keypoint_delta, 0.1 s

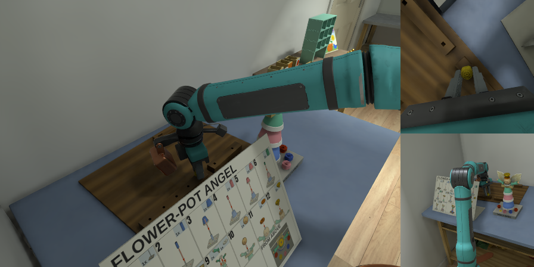R -3 530 552, 15 99 5, 37 -1 -93, 24. Base. Camera 586, 0 58 81, 100 -1 0

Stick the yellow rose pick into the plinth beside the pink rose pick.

R501471500502501494498501505 B500500500
